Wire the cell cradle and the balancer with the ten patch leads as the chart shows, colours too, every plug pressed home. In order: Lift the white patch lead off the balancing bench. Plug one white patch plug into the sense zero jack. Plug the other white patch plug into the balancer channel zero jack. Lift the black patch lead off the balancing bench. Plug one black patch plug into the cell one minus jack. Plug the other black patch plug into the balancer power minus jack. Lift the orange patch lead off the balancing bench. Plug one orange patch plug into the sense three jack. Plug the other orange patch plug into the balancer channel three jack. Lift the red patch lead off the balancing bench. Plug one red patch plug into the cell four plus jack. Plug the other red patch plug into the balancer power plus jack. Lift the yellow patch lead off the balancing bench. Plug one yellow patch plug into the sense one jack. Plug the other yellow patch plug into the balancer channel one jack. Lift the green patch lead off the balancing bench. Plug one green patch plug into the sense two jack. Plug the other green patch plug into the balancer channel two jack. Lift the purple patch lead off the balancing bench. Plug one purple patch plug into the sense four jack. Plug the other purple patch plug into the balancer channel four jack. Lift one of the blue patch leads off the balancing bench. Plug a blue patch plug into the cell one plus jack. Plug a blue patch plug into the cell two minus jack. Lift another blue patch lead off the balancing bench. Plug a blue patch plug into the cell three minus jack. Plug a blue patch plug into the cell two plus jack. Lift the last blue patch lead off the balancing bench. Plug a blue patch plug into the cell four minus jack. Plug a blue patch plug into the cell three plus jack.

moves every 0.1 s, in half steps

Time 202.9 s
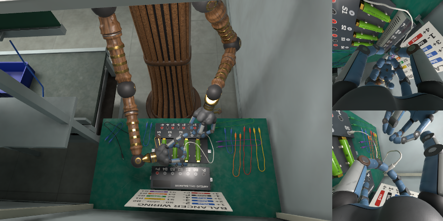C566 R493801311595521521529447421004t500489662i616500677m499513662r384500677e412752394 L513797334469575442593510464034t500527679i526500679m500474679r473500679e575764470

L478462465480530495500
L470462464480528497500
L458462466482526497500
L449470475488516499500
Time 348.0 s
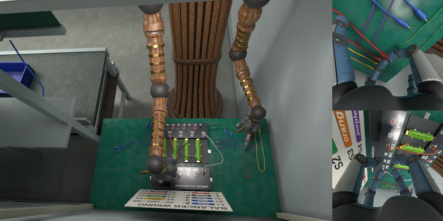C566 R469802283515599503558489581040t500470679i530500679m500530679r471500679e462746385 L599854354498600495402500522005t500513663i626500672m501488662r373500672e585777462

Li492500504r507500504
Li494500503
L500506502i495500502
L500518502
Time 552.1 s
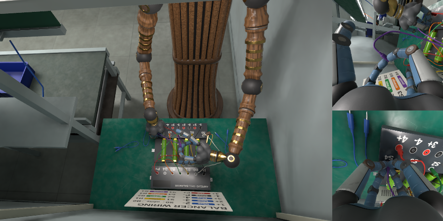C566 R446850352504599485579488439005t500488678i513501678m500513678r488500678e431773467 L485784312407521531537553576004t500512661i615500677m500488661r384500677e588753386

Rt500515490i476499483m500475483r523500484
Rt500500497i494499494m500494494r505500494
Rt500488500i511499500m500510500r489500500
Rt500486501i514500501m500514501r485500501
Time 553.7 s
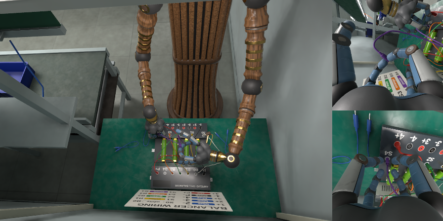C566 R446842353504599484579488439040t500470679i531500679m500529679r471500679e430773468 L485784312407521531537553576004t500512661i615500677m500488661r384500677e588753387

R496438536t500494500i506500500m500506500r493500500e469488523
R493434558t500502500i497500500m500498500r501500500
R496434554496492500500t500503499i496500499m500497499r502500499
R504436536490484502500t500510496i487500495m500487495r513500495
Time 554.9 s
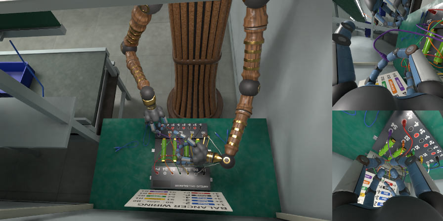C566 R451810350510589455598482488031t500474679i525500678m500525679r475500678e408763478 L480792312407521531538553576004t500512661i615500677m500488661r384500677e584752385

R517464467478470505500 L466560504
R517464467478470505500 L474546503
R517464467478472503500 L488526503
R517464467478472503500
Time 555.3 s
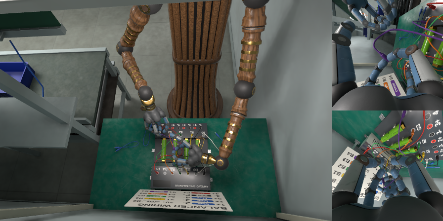C566 R455802341519582445598486513034t500473679i526500679m500527679r474500679e402760476 L475801312407521531537553576004t500512661i615500677m500488661r384500677e576748381

R517462467478470505500
R517464467478472505500e465478478
R517466467478472503500e463476478
R517464467478470503500
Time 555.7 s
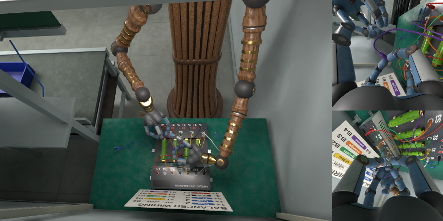C566 R459793333529573438593494536034t500473679i526500679m500527679r473500679e395755471 L475801312407521531537553576004t500512661i615500677m500488661r384500677e577748381

R524464465478474503500
R538464464480478503500
R549472472488486503500
R551482482496494500500
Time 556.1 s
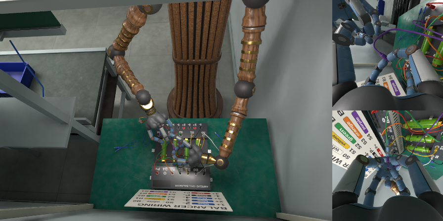C566 R467787326536567436587501550034t500473679i526500679m500527679r473500679e392753463 L475801312407522531538553576004t500512661i615500677m500488661r384500677e577748381

R536490492
hold
R502498504
hold
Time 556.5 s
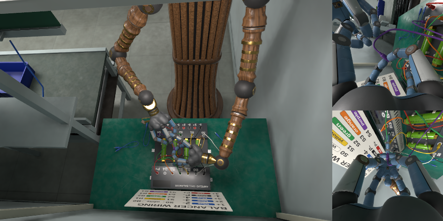C566 R470786325537567435587501550034t500473679i526500679m500527679r473500679e394755461 L475801312407522531538553576004t500512661i615500677m500488661r384500677e577748381

hold
hold
hold
R504498502
hold
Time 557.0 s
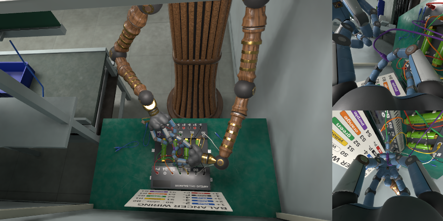C566 R470786325537567435587500550034t500473679i526500679m500527679r473500679e394755460 L475801312407521531537553576004t500512661i615500677m500488661r384500677e577748381

hold
hold
Re520514503
Re543530512
Re553536514
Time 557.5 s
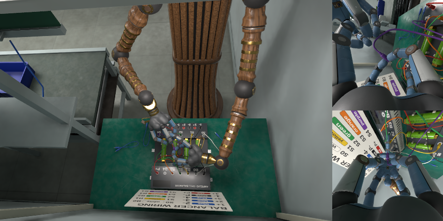C566 R470786325537567435587500550034t500473679i526500679m500527679r473500679e398758462 L475801312407522531538553576004t500512661i615500677m500488661r384500677e577748381

Re555536514
Re557534511
Re558532509
Re558530507
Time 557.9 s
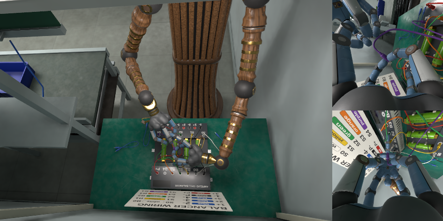C566 R470786325537567435587500550034t500473679i526500679m500527679r473500679e410765466 L475801312407521531537553576004t500512661i615500677m500488661r384500677e577748381

Re560528505
Re560526503
Re558524501
Re558522501
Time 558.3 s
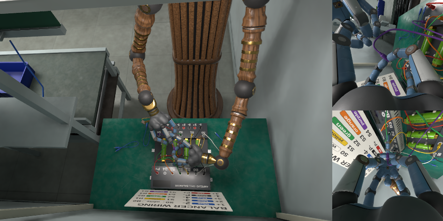C566 R470786325537567435587500550034t500473679i526500679m500527679r473500679e422770468 L475801312407521531538553576004t500512661i615500677m500488661r384500677e577748381

Re558518499
Re556516497
Re552516496
Re550514496
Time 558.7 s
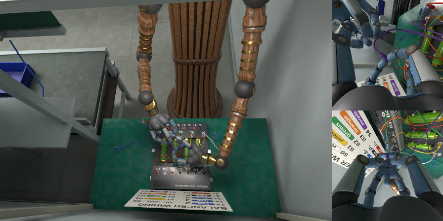C566 R470786325537567435587500550034t500473679i526500679m500527679r473500679e433773469 L475801312407521531537553576004t500512661i615500677m500488661r384500677e577748381

Re546512494
Re542510494
Re542510494
Re538508492
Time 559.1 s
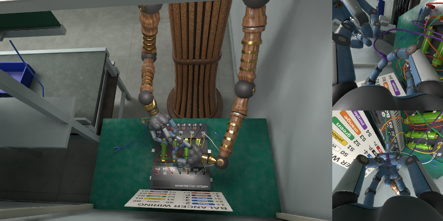C566 R470786325537567435587500550034t500473679i526500679m500527679r473500679e441775469 L475801312407521531537553576004t500512661i615500677m500488661r384500677e577748381

Re534506492
Re532506493
hold
hold
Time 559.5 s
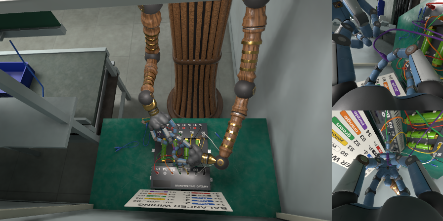C566 R470786325537567435587501550034t500473679i526500679m500527679r473500679e446776468 L475801312407521531537553576004t500512661i615500677m500488661r384500677e577748381

hold
R510512492500502504500
R519524479500506508500
R525530473500508510500
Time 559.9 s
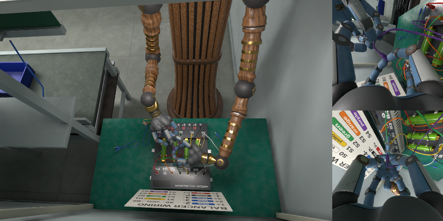C566 R472789322534568435588503548034t500473679i526500679m500527679r473500679e447776467 L475801312407522531538553576004t500512661i615500677m500488661r384500677e577748381

R523530471500506510500 L504498502
R519524477500504506500
R511518485500504504500
R507514488
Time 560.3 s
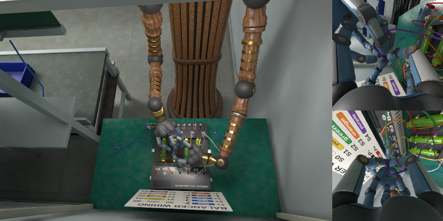C566 R476795316528570434589507545034t500473679i526500679m500527679r473500679e451777463 L475801312407521531537553576004t500512661i615500677m500488661r384500677e577748381

R506512490
R504508496
hold
R502498502
Rt500503500i498500500m500497500r503500500
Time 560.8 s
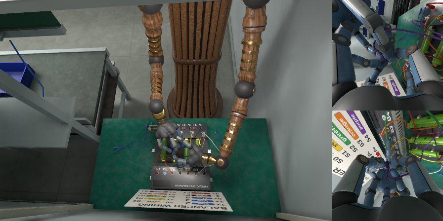C566 R476797315527570434589507545034t500473679i526500679m500527679r473500679e452777462 L475801312407521531537553576004t500512661i615500677m500488661r384500677e577748381

Rt500505500i495500500m500495500r505500500
Rt500505500m500495500r505500500
Rt500505500i495500500m500494500r505500500
Rt500505500i495500500m500494500r506500500
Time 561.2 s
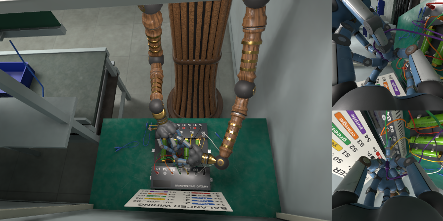C566 R476797315527570434589507545024t500479679i522500679m500522680r478500679e452777462 L475801312407521531537553576004t500512661i615500677m500488661r384500677e577748381

Rt500505500i495500500m500494500r506500500
Rt500506500i494500500m500493499r507500499
Rt500506500i494500500m500492499r508500499
Rt500507499i493500499m501491498r508500498
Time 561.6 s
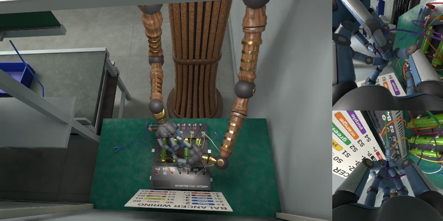C566 R476797315527570434589507545015t500484680i518500681m499518681r482501681e452777462 L475801312407521531537553576004t500512661i615500677m500488661r384500677e577748381

Rt500508499i491500498m501490498r509499498 L500496504
Rt500505499i490500498m501489498r510499498
Rt500503498i490500498m502489497r510499498
Rt500506497i492501496m502491496r508498496
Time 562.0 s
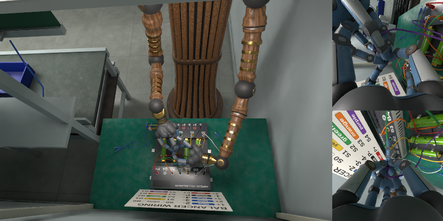C566 R476797315527570434589507545010t500486681i516499683m498515683r484502683e452777462 L475802312407521531537553576004t500511661i615500677m500488661r384500677e577748381

Rt500511494i486501491m502486491r514498491
Rt500516492i480501487m503479487r520498487
Rt500518490i476502485m503476485r524498485
Rt500517491i480504488
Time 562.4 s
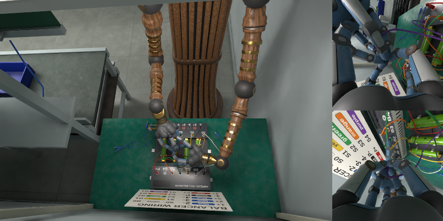C566 R476797315527570434589507545007t500488680i512497679m497514682r486503681e452777462 L475801312407521531537553576004t500512661i615500677m500488661r384500677e577748381

Ri482505489m504476485r523496486
Ri482506489r523495486
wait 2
Rt500520488i477507485m504470480r528494481 Lt500494496m500509494
Rt500521487i476507484m504469479r530494480 Lt500499500m500501500
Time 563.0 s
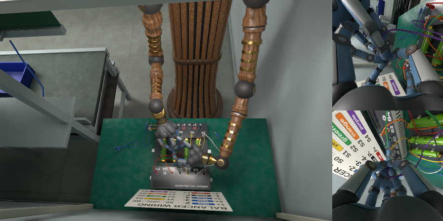C566 R476797315527570434589507544007t500488680i512497679m497514681r486503681e452777462 L476801312407521531537553576004t500512662i615500677m500488661r384500677e577748381

Lt500501500m500499500
Ri475508484m504469479 Lt500502500m500498500
Lt500502499
Lt500504500i502500499m501497500r498500499
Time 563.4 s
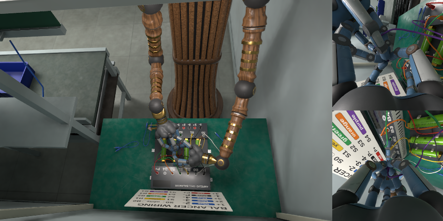C566 R476797315527570434589507545006t500489680i512497679m497514681r487503680e452777462 L476801312407521531537553576007t500513661i615500677m499487661r384500677e577748381

Ri476508484r529493480 Lt500507501i513500493m501493501r486500493
Lt500508502i517500491m501491503r479500489
Lt500508503i522500487m501491504r480500488
Lt500506503i514500491m501492504r485500489
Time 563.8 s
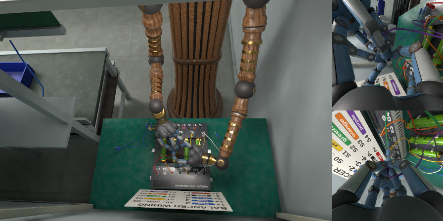C566 R476797315527570434589507545005t500489680i512499679m497513681r487501680e452777462 L475801311407521531537553576020t500521662i626500671m500481661r364500666e577748381

L506496504t500502501i515500490r491500492
Rt499520488i476508485m505469480r528494482 L518492501t500498500i517500487r490500491
L528488497i519501486m499501500
L532484495i520501484m499504499r492500493
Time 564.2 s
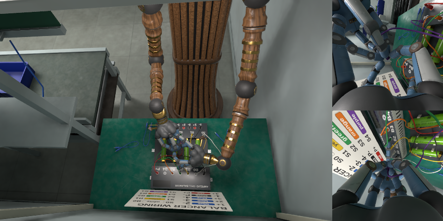C566 R476797315527570434589507545005t500489680i512499679m497514681r487501680e452777462 L479801311407522530537553576026t500521663i632500668m501475664r359500662e579749381

L540474492i519500485r495500496e524490489
L549460488i518499485r495500496
Rt499517489i479508487m505472482r525494484 L544464488502498498500i507499494r499500499
Rt499515491i483508490m505476485r521494487 L522484495506492496500i498500502
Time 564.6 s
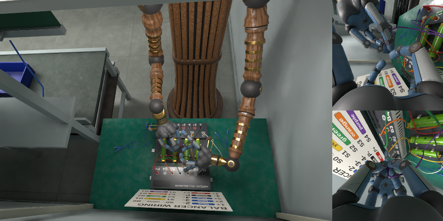C566 R476797314527570434589507545005t500489680i512499680m497514681r487501680e452777462 L488794307407522530537553577022t500521663i651500652m500479663r354500658e586749382

R496500496504498502500t499515491m506476485 L506502500512484491500i495500505r499500499
R489502486508494504500t499515491 L504508498515478487500
R485506475514488507500t499515492i483508490m506475485 L506510496515474485500
R480512465521484511500t499516491i482508489m506474484r522494486 L512512495515472485500
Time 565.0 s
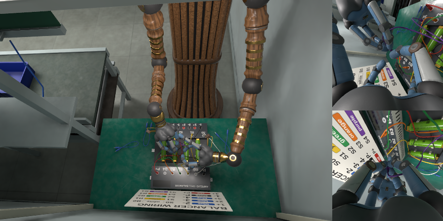C566 R474798311529575440586507550005t500489680i513499680m497514681r487501680e459777453 L489796306406529517529541587022t500521663i647500657m500479663r355500659e590755390

R480514459525482513500t499518489i479508487m506471481r525494484 L516514495517472485500
R478512457527482513500t499519488i477508485m506469479r527494482e570470373 L520516497517472485500
R474512455527482515500t499520487i476508484r528494481e548460372 L522516501517472485500
R470512455527482515500t499520488m506468479 L522516503515472485500
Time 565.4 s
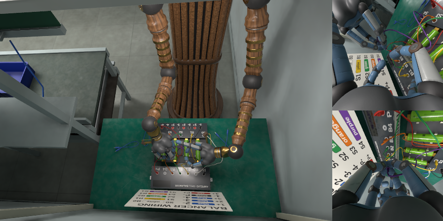C566 R469803302529587460578503563005t500489680i512499680m497514681r487501680e474771428 L493800304408539502512525596022t500521663i646500657m500479663r355500659e593762401

R474510457527482515500t499520488i476508485 L524518505515472483500
R474510457527482515500t499519488 L528520509517474483500
R474512455527482515500t499520488 L534520508517474485500
R476514455525480515500t499520488 L537520510517472485500
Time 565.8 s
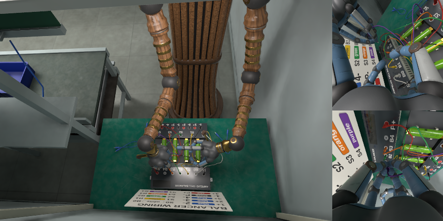C566 R463806292524595483567496574005t500489680i513499680m497514681r487501680e476759403 L500805304415551489494512599022t500521663i646500657m500479663r355500659e594767412

R476520457523482515500t498520488 L539520514517472483500
R478536463521484513500t498520488 L541520518517474483500
R483552475514488509500t498520488 L545520520517474483500
R492566490506496506500t498520488 L545522524517472483500
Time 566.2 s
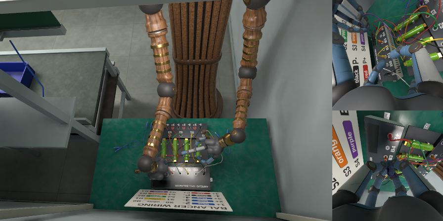C566 R458815284518598502558488581005t500489680i513499680m497514681r487501680e471745385 L510811307425563479473501596022t500521663i646500657m500479663r355500659e592772423

R498566500500500504500t498520488 L549520528517472483500
R500558504t498520488 L551518532517474483500
R502540504t498520488 L554518534517474483500
Rt498520488m507468478 L554520538517474481500
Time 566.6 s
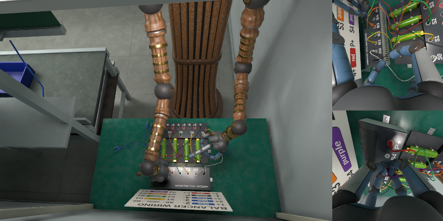C566 R457828284516599503558488581005t500489680i513500680m497514681r487501680e468744384 L522816313439575473453493588022t500521663i646500657m500479663r355500659e587775434

Rt498517489i480508487m507471481r524494484 L556518540519474481500
Rt498515491i483508490m507475484r520494487 L556516544519474483500
R500500502t498515491 L558514549517474483500
Rt498515491 L558512553519474481500
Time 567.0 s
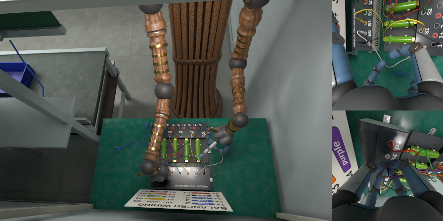C566 R457828284516599502558489581005t500489680i513500680m497514681r487501680e468745384 L536820322455585472434489574022t500521663i646500657m500479663r355500659e581777444

Rt498515491r520495488 L559512555519474481500
Rt498515491m508474484 L557510558519474483500
Rt498515491 L557508561519474483500
Rt498515491 L559504565519474481500
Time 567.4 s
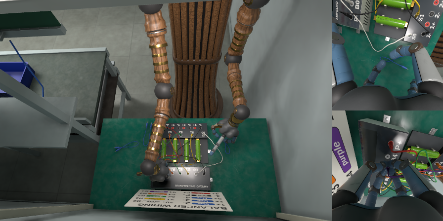C566 R457828284516599502558489581005t500489680i513500680m497514681r487501680e468745384 L550822335471593477418489557022t500521663i646500657m500479663r355500659e575777454

Rt498515491 L557502569519474481500e469498529
Rt498515491 L557500571519472481500
Rt498515491i483508490 L555502576519472483500
Rt498515491 L552506578519474483500
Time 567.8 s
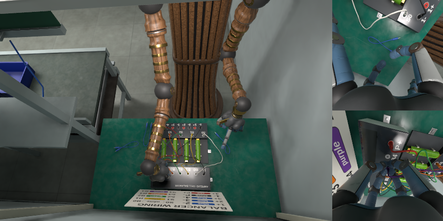C566 R457828284516599502558489581005t500489680i513500680m497514681r487501680e468745384 L564822350488598485407494536022t500521663i646500657m500479663r355500659e567776463

Rt498515491 L547528572519478483500
Rt498515491 L535562556515484487500
Rt498515491 L520586537510490492500
Rt498515491 L509598518
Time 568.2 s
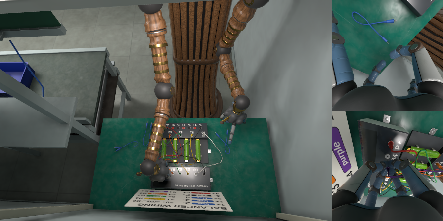C566 R457828284516599502558489581005t500489680i513500680m497514681r487501680e468745384 L572835363498600494402499522022t500521663i646500657m500479663r355500659e562775470

Rt498515491 L502590506502500498500
Rt498515491 L500570502
Rt498515491 L500544502
Rt498515491
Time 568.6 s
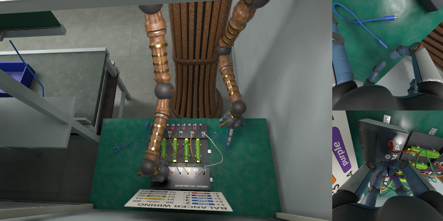C566 R457828284516599502558489581005t500489680i513500680m497514681r487501680e468745384 L573851363499600496402500522022t500521663i646500657m500479663r355500659e562775470

Rt498515491
Rt498515491
Rt498515491m508474483 L500500502
Rt498515491
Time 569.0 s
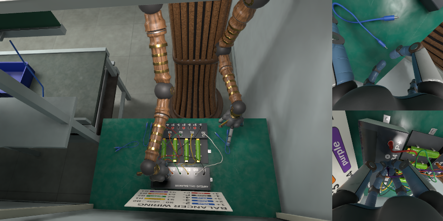C566 R457828284516599502558489581005t500489680i513500680m497514681r487501680e468745384 L573851363499600495402500522022t500521663i646500657m500479663r355500659e562774471

Rt498515491 L500500502
R498496502t498515491 L498500502
Rt498515491
Rt498515491 L498500502
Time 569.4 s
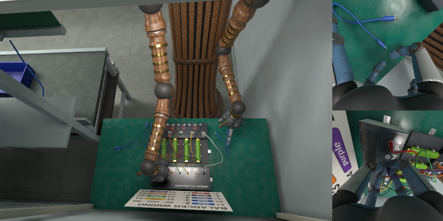C566 R457828284516599502558489581005t500489680i513500680m498514681r487501680e468745384 L572851363499600495402500522022t500521663i646500657m500479663r355500659e562774471

Rt498515491
Rt498515491
Rt498515491m509473483
R500504504500500502500t498515491e504490490
R502510502502500506500t498515491r519496489e503486488
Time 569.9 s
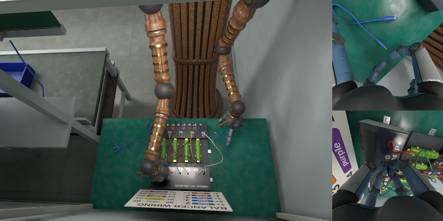C566 R457829284515599502558489581005t500489680i513500680m498514681r487501680e469744384 L572851363499600495402500522022t500521663i646500657m500479663r355500659e562774471

R504512502502500506500t498515491e501488486
R502510502500500506500i479500487m502476486r521499487e499490488
R502506502500500504500e498492492
hold
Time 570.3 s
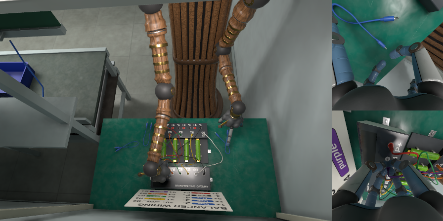C566 R457831284511599504558490581005t500489680i512498680m497514681r487502680e469743382 L572851363499600495402500522022t500521663i646500657m500479663r355500659e562774471

hold
R500496504
hold
hold
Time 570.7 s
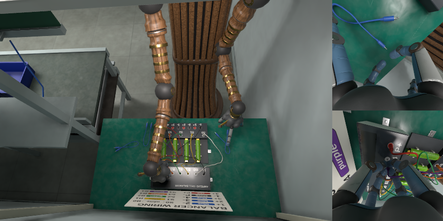C566 R457831284511599504558490581005t500489680i512498680m497514681r487502680e469743383 L572851363499600495402500522022t500521663i646500657m500479663r355500659e562775471

hold
R500504502
R500510502500500498500
R500508504
